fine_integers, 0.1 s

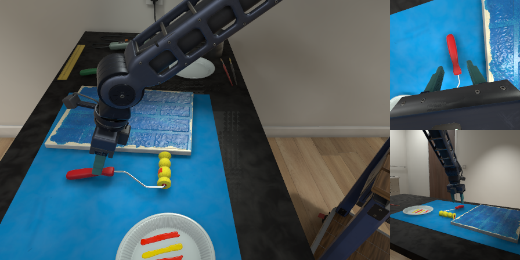R 818 641 69, 23 23 -95, 70 -71 0, 55. Camera 392 831 541, 47 -59 -66, -75 -66 6
81782,64111,6889,-27554,-11343,-4557,5504

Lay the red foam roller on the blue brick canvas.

82417,64539,3733,-27549,-11341,-4571,5504
